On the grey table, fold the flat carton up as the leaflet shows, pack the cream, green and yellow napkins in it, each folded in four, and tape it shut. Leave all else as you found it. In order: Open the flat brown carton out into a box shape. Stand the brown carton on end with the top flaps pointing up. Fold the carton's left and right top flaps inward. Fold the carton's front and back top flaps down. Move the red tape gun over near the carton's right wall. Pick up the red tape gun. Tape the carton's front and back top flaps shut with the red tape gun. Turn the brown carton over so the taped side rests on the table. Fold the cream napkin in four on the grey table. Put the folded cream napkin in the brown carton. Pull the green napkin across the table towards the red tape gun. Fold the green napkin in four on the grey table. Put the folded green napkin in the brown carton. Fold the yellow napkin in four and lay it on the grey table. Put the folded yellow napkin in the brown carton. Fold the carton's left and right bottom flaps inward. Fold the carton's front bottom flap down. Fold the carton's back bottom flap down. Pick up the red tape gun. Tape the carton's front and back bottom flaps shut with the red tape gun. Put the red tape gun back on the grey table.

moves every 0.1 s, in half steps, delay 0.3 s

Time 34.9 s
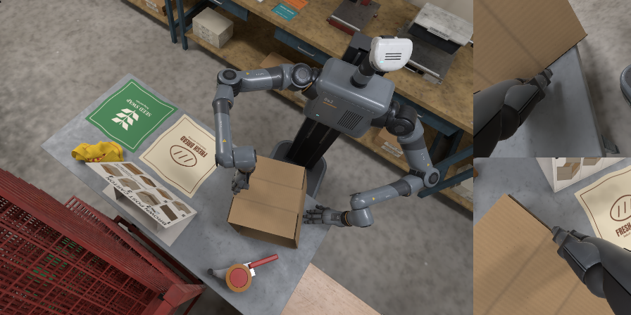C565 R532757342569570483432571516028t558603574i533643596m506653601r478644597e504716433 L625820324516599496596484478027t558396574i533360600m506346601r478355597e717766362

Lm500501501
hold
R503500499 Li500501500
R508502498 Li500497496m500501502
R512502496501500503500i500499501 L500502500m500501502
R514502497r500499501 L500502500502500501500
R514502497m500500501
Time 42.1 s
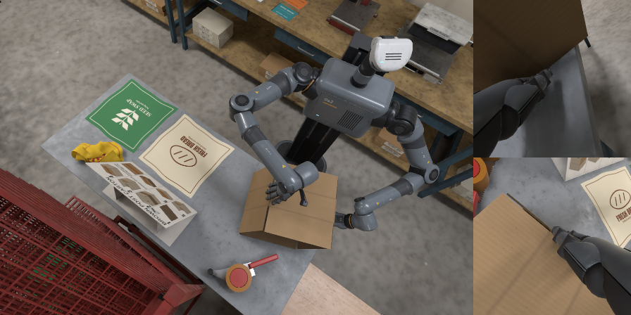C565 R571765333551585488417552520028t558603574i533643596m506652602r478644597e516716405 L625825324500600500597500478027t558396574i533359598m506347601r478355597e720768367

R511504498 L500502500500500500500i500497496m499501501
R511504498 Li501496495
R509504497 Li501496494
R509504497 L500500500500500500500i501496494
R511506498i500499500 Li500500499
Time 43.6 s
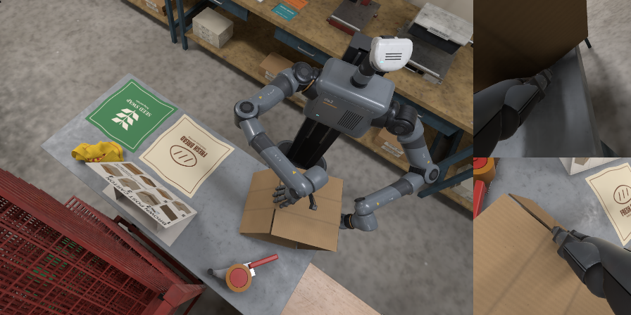C565 R579769331550586488417552520029t558603574i533643596m506654601r478644597e521718399 L625825324499600500597501478026t558396574i533361601m506347602r478355597e720768367

R509504497 Li501495493m499498498
R508504498i500500499 Li500497496m499499499
R508506498i500499500 Li500500499
R508506498i500500499 Lm499498498
Ri500501500m500499502 Li500501500
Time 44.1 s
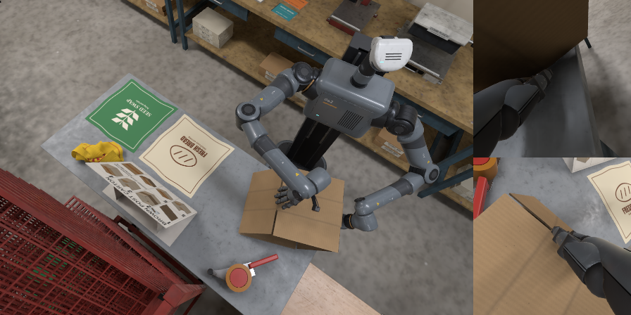C565 R582770330550586488417552520030t558603574i533643596m506655599r478644597e522719397 L625825324499600500597501478027t558396574i533359599m506346601r478355597e720768367

Li500497495m499499498
Ri500499501 Li501496494m499500499
Ri500499500m500499500 Lm499500499
Li500497496m499499498
Ri500501500m500499501 Li500501500m499500499
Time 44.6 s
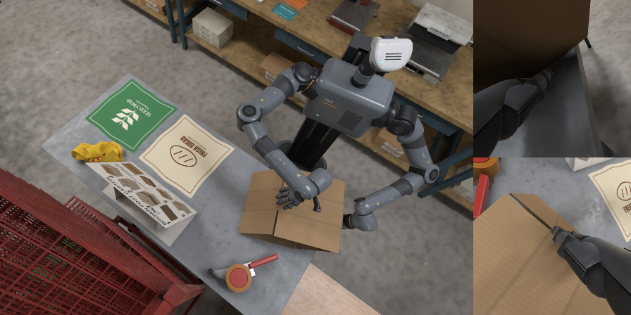C565 R583771330550585488417552520029t558603574i533643596m506654600r478644597e523719397 L625825324499600500597501478026t558396574i533360600m506347602r478355597e720768367

Rm500498502 Lm499498497
Rm500499502 Li500501500m499498497
Li501496494m499498496
Ri500500499 Li501495493m499498496
Ri500499500 Li501495493m499498496
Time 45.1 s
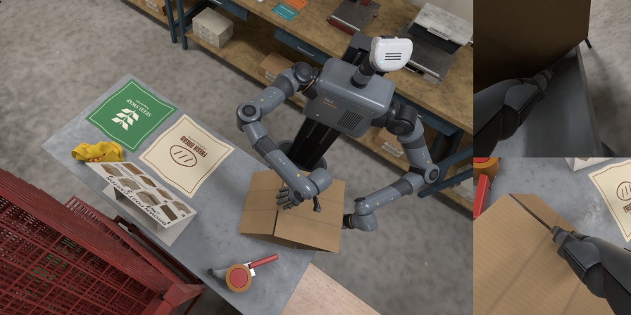C565 R583771330550585488417552520029t558603574i533643596m506653601r478644597e523719397 L625825324499600500597501478025t558396574i533362602m506347602r478355597e720768367

R494496501m500500499 Lm499498495
R485492504 L500500500i500501500m499498495
R478486507i500501500m500500499 L503498499m499498495
R473484508m500500501 L503498499499500497500m499496493
R470484508m500500501 L503498499i501496494m500496493
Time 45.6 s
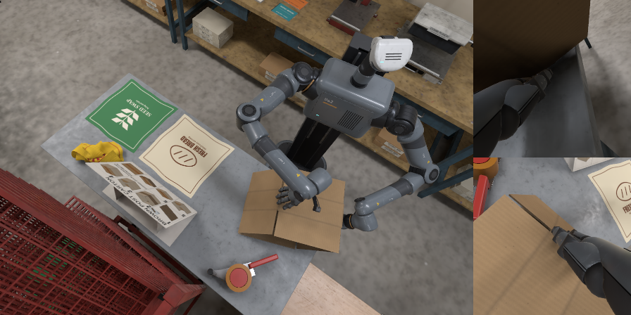C565 R581770330550586488417552520028t558603574i533642597m506653601r478644597e522719398 L625825324499600500597501478027t558396574i533360600m506346601r478355597e720768368

R468484507i500500499 L506498499499500497500i501495493m500498497
R469486506i500501498 L507498497499500497500i501495493m500499499
R468486507 L507498497498500496500i500500499
R470486508499498497500i500501498 L509498497498500496500m500499499
R469486510499500494500 L513496499498500496500
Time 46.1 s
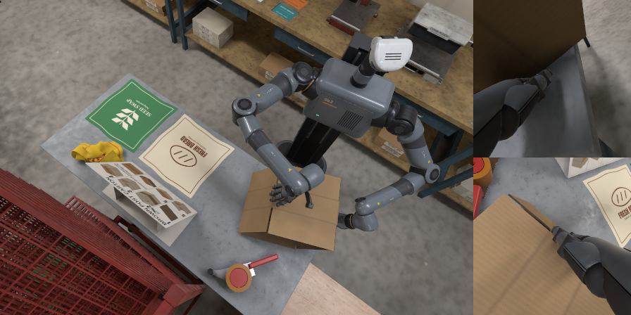C565 R573766332551585488417552520028t558603574i533642598m506653602r478644597e518717403 L627825324501600500597499478027t558396574i533359599m506346600r478355597e721767367

R467488509i500501498 L516496499499500494500i501496495
R465488508499500497500i500502497 L518496495499500494500i501495493
R468490507499500494500 L519494494499500494500i501495493
R468490507499500494500 L521490495500500493500i500497496
R468492507499500494500 L522484496498500492500i500501500
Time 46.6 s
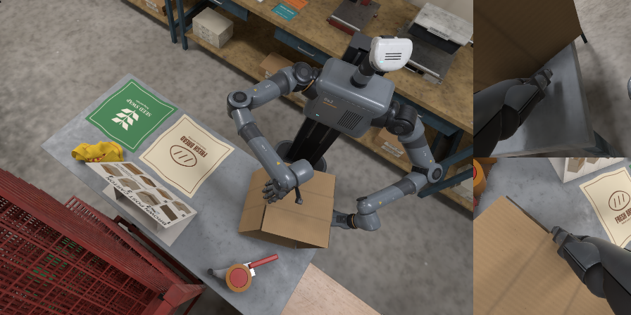C565 R565762334553584487418555520027t558603574i533640600m506653602r478644597e513715409 L630823323505600498597495478027t558396574i533360600m506345599r478355597e722765367

R470492508499500494500 L523478494497500491500
R473494508499500494500 L523476494498500492500i500501500
R475494507499500494500 L523474494498502492500i501496495
R475494505499500494500 L523476494
R475496505498500496500 L523476494499500494500
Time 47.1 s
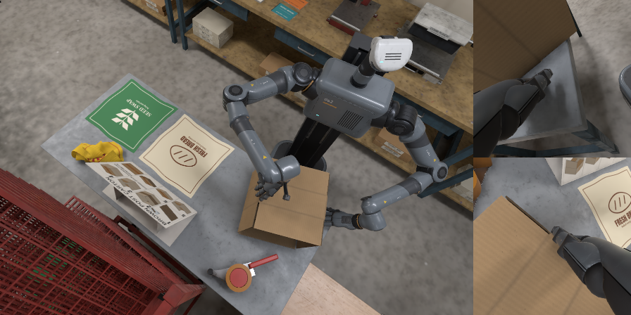C565 R557760336557581486421559519027t558603574i533640600m506653602r478644597e510715415 L636820321512599497597488478026t558396574i533362602m506345599r478355597e725762366

R477498506498500496500 L522474496
R478498507499500494500 L521472495
R477496506499500494500 L521472495
R477498506 L521472495
R482500505499500497500 L517476497
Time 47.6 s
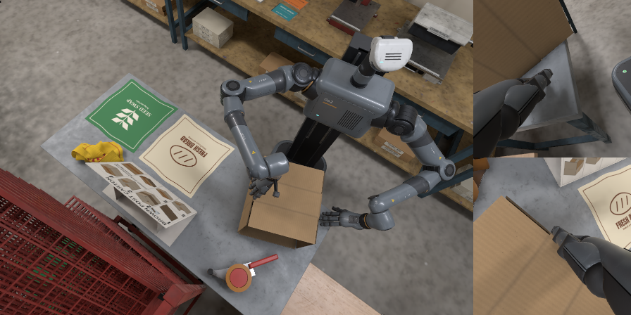C565 R550759338561578485424563518027t558603574i533640600m506653602r478644597e507716422 L643812320516599496596483478027t558396574i533360600m506345599r478355597e729755366

R488500504499500497500 L512480496
R491500503499500497500 L508486496
R493500503 L507492497
R497500501
hold
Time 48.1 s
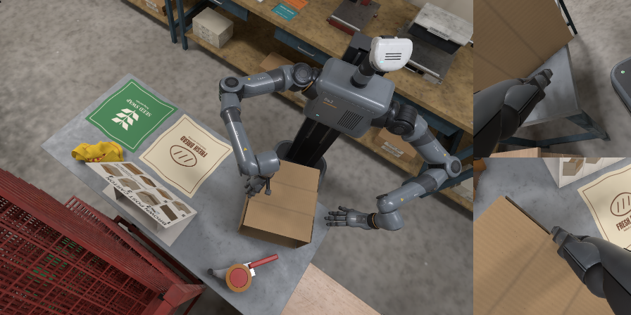C565 R546758339563576485426565518027t558603574i533640600m506653602r478644597e506716425 L647806319516599496596483478027t558396574i533360600m506345599r478355597e732751367

hold
R491504503499500494500
R479506505496500488500 L500498500
R468510507495500479500
R464514509494500477500
R462516510493500475500
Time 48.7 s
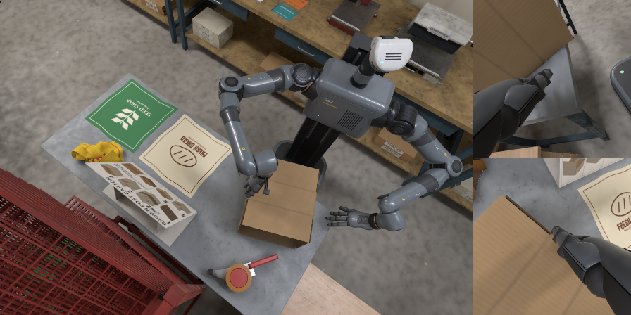C565 R544759339566574485428567517027t558603574i533641599m506653602r478644597e505717427 L648806319516599496596483478027t558396574i533360600m506345599r478355597e732751367

R462514510494500474500
R460516509494502474500
R460516509493502475500
R462516510495500475500
R464514509494500477500e499514516
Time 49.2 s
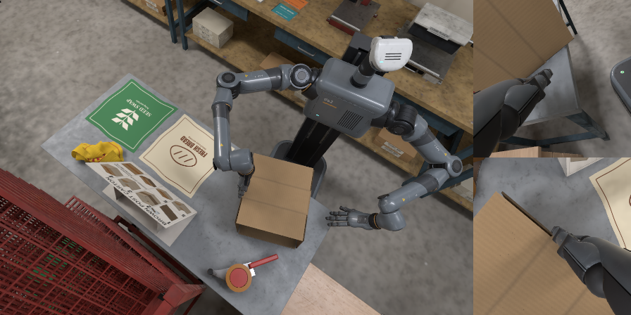C565 R535762341580556481445583513027t558603574i533641599m506653602r478644597e503722437 L647805319516599496596483478027t558396574i533360600m506345599r478355597e732751367

R470514508495500479500e500514514
R475512507497500483500e500510510
R482508505496500488500e501512503
R486504503498500492500e501506503
Re501506498
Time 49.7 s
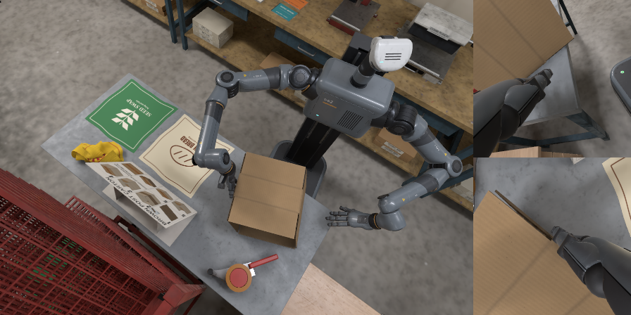C565 R526765343590539479462592509028t558603574i533641599m506653602r478644597e503726441 L647805319516599496596483478027t558396574i533360600m506345599r478355597e732751367

hold
Rt501500500 L500500500
Rt500501500
Ri500500499
Rt509493504i499495504m500498502
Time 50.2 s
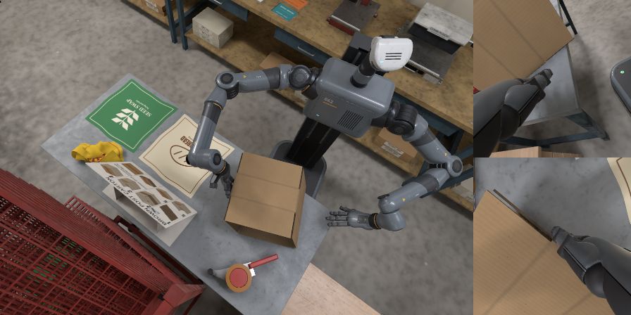C565 R523766344592532478469595508028t558603574i533641599m506653602r478644597e503728441 L647805319516599496596483478027t558396574i533360600m506345599r478355597e732751367

R500500500498500499500t521469520i498485513m500487511r501494506
Rt514438538i498480516m500471519r502485514
Rt482415545i497474515m500466518r502477518
Rt444413531i498482509m500469511r503472517
Rt448445514i499489505m500481505r502481510
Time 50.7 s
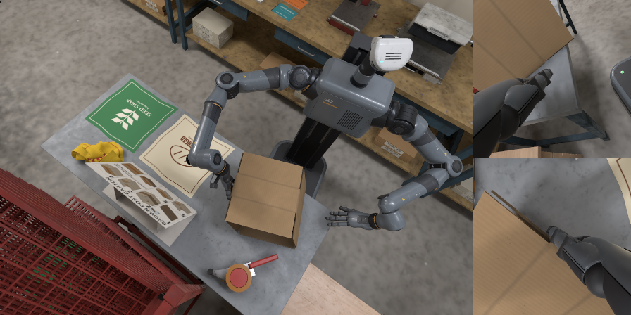C565 R523766344592532478469595508033t574587584i532628611m506645609r479641601e503728441 L647805319516599496596483478027t558396574i533360600m506345599r478355597e732751367

Rt464470500i499495503r501486505
Rt485487496i500498501
Rm500497500
Rt497497499 Lt508505502i500501501m500502502
Ri500502499m500499500 Lt522527516i499511510m500510510r501505505
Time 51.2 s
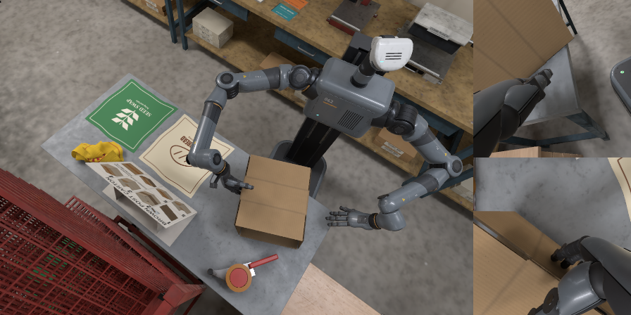C565 R523766344592532478469595507096t524494624i529607623m506609625r482611620e503728441 L647805319516599496596483478027t558396574i533360600m506345599r478355597e732751367

Rm500501500 Lt518556535i497524518m500524519r502516514
Ri500503499 Lt489581546i497525517m500532519r502523518
Ri500504499 Lt444591534i498518510m500532514r503529517
Lt445560517i499510504m500522507
Lt461535501m500514503r501513505
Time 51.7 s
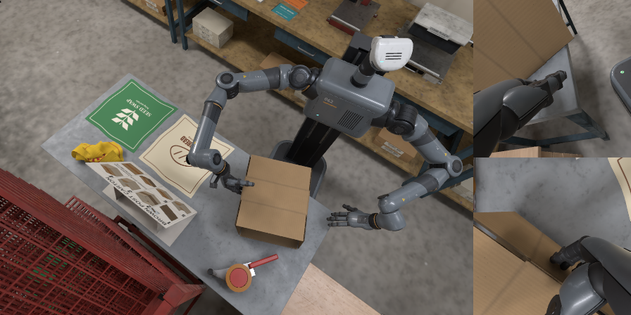C565 R523766344592532478469595507096t517488622i529603624m506607625r482607621e503728441 L647805319516599496596483478045t579432597i531380617m506362614r479366607e732751367

Ri500501500 Lt485515496i500502501r501506502
Lt493508497
hold
hold
Lt499500500
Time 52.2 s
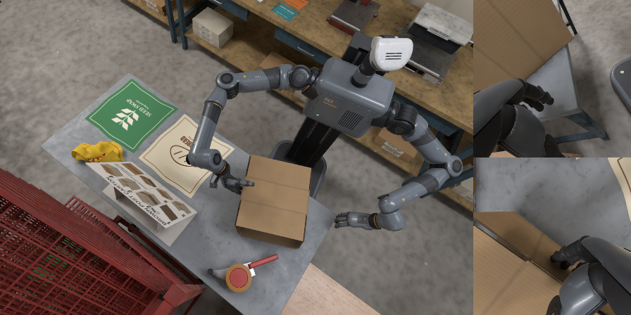C565 R523766344592532478469595507096t517487622i529606623m506607625r482607621e503728441 L647805319516599496596483478096t520511623i529393623m506392625r482392621e732751367

Rt500504501i499491501m500495500r501494500 L500498500502496501500t499488502i500505501m500505500r500505500
R500504500501500498500t499510502m500489500r501489500 L496496499506490499500i499510501m500511500r501511500
R499508502t499510501i499492501m500489500r501489500 L493494500510484500500t500490502i500503501m500502500r501506500
R497510501502500497500i500496500m500495500r501494500 L489492498514478500500t500482501i500506502m500504500r500505500
R496510499503502495500t500502500i500497500 L489490498517474500500t500499500i500504500m500504500r500503500
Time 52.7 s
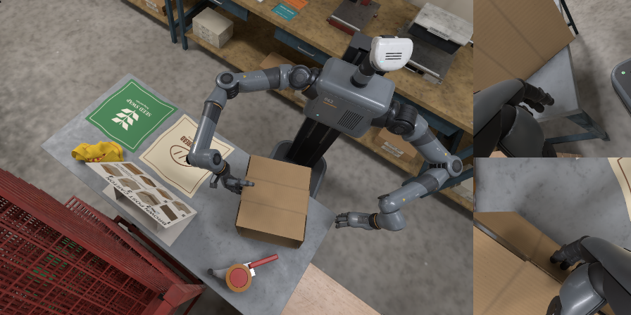C565 R523766344592532478469595508093t517492623i528599624m506602625r483601621e503728441 L647805319516599499597484481089t517505623i529400625m506398625r483399621e732751367

R496512499503502495500t500511501i499492501m500497500 L488490499517472500500i500503500m500505500
R496512502503500495500t500501500i500499500m500498500 L488490499517472500500i500500499m500504500r500502500
R496512502503500495500t500499500i500501500 L488490499519470501500i500500499
R496512502 L489490498517472500500
R496512502502502497500 L489492498517472500500
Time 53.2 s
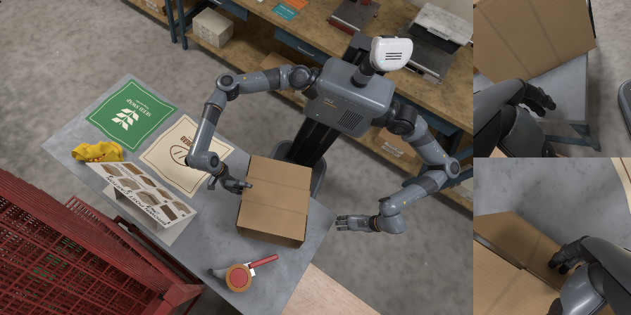C565 R522769344593529478473596510074t517504624i528592625m506595625r483595621e503730440 L644802319515597517599485502080t517500624i528404625m506404625r483404621e730752365

R496510502503502495500 L488492499517472500500
R497510501503500495500 L488492499517472500500
R496510499503500495500 L489492498517472500500
R496512499 L489494498517472500500
R497512501502500497500 L491494499516472501500
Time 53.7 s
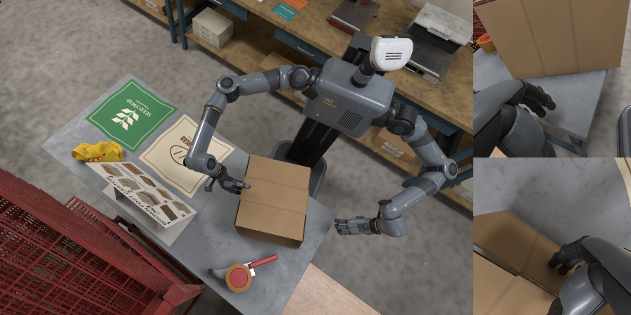C565 R521772344594526478477596513079t516499624i528594625m506595625r483595621e503731439 L641800319508593535596483523079t517501624i528405625m506405625r483405621e729754365

R496510502503500495500 L490494500516472501500
R496510502503502495500 L490496500517472500500
R497512501503502495500 L490496500519472501500
R497512501 L490496500519474501500
R497512501502500497500 L490496500520474499500
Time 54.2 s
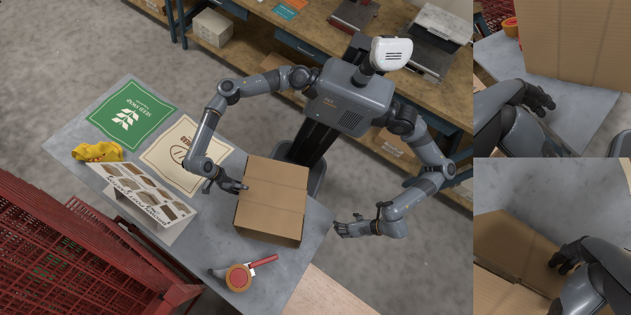C565 R520775345595522479481597516080t516499624i528594625m506595625r483595621e504734437 L637798319495586551586477546079t517501624i528405624m506405625r483405621e728755365

R494512501503500495500 L491496499521474498500
R494510501503500495500 L491496499523474499500
R497510501503500495500 L490496500522476500500
R497510501 L490496500520476499500
R497510501502502497500 L490498500520476499500
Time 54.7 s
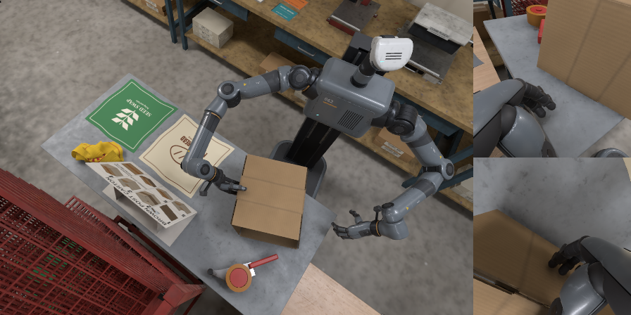C565 R519778345596519479485597519080t516499624i528594625m506595625r483595621e505736435 L634797320481574564572466561079t517501624i528405624m506405625r483405621e727757365

R496510502503502495500 L490498500520474499500
R496512502503502495500 L492498502523474499500
R496514499503500495500 L492498502523474499500
R497514501503500495500t501502500 L490498500520476499500
R497514501t502504500 L490498500520476499500
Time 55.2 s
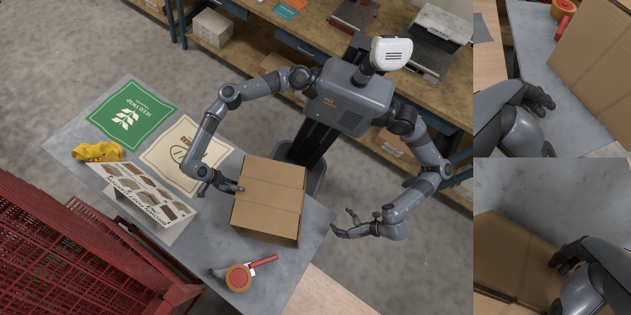C565 R517781345596515478489597522082t516497623i528594625m506595625r483595621e506737433 L631795320465561571557453568079t517501624i528405624m506405625r483405621e727758366

R497516501504500498500t503506501 L492500502523476499500
R497518501505500496500t503508501 L492500502523474499500e500512510
R498522499505500496500t503509502 L490502500520474499500
R498524499507502497500t504510502 L488502499520474499500
R501526498508500496500t505511502 L488502499523476499500
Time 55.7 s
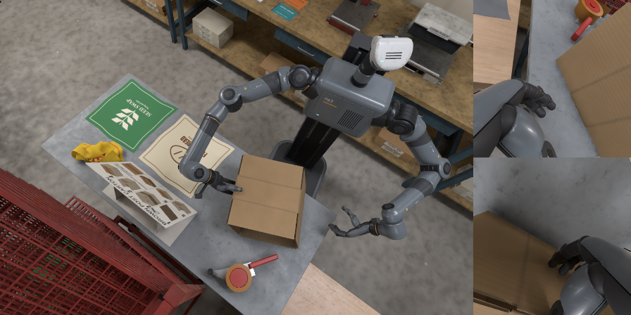C565 R516783345597512478494597523085t515493622i528594625m506595625r483595621e507739431 L628794321448546572540439568079t517501624i528405624m506405625r483405621e727760368

R503530499508500496500t506513502 L488504499523478499500
R504532498508500496500t506515502 L489504498524478497500
R504538498509500497500t507516503 L489504498526478498500
R505542496509498497500t507517503 L489506498526478498500
R507546497509498497500t509519503 L489508498526478498500
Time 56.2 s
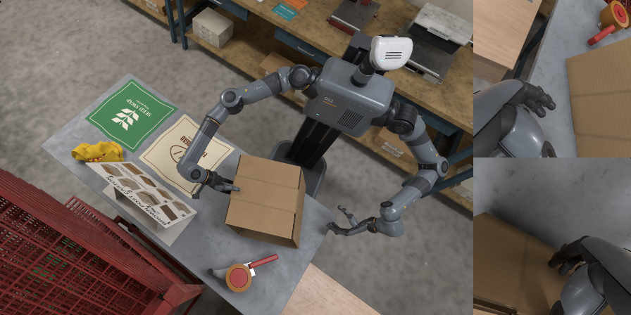C565 R514784346597507477498597525086t514492622i528594625m506595625r483595621e508741429 L625794321433533567525425561079t517501624i528405624m506405625r483405621e727762370

R500524493506500495500t504511501 L488506499526478498500
R493512503505500496500t498495499 L488502504526478498500
R493510507505500496500t496490499 L488500506526478498500
R493514507503502495500 L487502505524480497500
R493516503502502497500t498495499 L488504504524480497500
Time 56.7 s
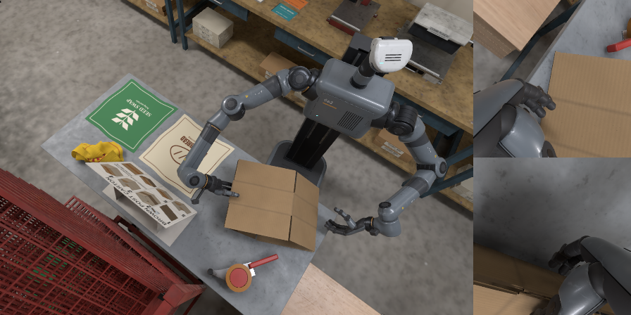C565 R515791345597505478502595530069t521509625i528594625m506595625r483595621e510744425 L622795321421520559513413547079t517501624i528405624m506405625r483405621e727763372

R494516501502500497500 L489502502524478500500
R497512501503500495500 L489502505524478500500
R497510501503500495500 L491502506524478497500
R498510499503500495500 L492502504524478497500
R498508499502500497500 L491502503526478498500
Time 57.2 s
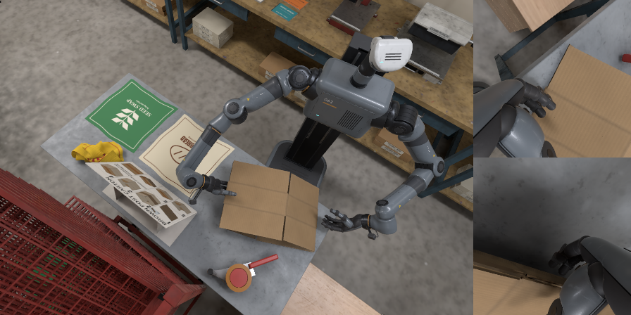C565 R513795346597502477506594533079t517499623i528594625m506595625r483595621e513747420 L618795322410507543504403525079t517501624i528405624m506405625r483405621e726765374

R500506500502500497500 L487502505524480500500
R503504499502502497500 L480502508520482499500
R512502496502502497500 L472500510516486499500
R529502493 L462500510
R537500492 L463500508
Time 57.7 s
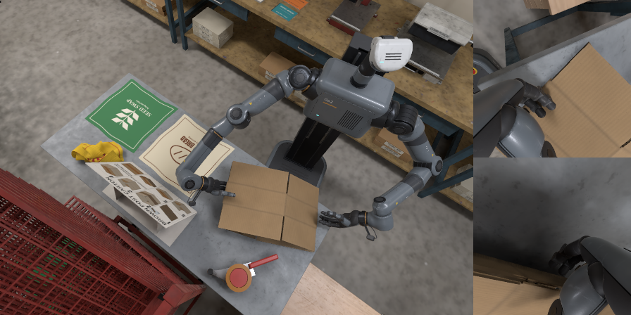C565 R512797346597499476510593535080t517499623i528594625m506595625r483595621e516748416 L614796322403501526500400503079t517501624i528405624m506405625r483405621e726767376

R535498492 L474500506
R525498495 L487500505
R511500498
hold
hold
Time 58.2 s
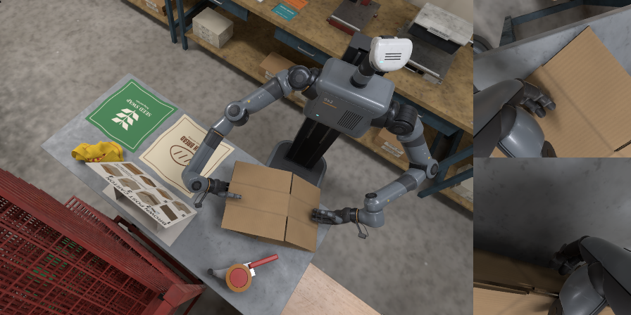C565 R520797344597498476511593536080t517499623i528594625m506595625r483595621e514749421 L606796324403500523499400500079t517501624i528405624m506405625r483405621e722769373

L500502500497500493500
L500504500497500486500
Rt499500501 L500504500496500481500
Rr500499501 L498504499494500477500
L498506499494500474500
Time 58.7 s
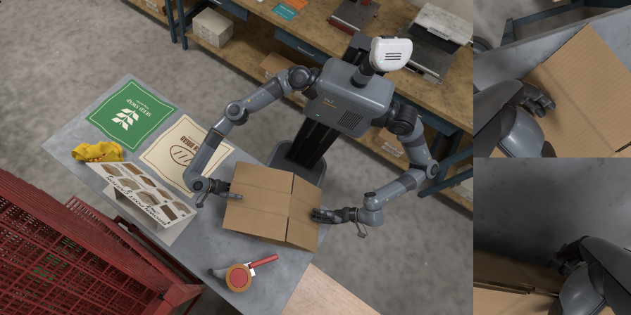C565 R520797344597498476511593536080t517499623i528594625m506595625r483595621e514749422 L606796324403504523496400501079t517501624i528405624m506405625r483405621e722769373

L498506499494500474500
Rt500499500i500499500r500501500 L499506502494500474500
Rt501504500i500497500m500498500 L499508502492500473500
Rt501506501i500496501 L498508499494500474500
Rm500498500 L498506499494500474500
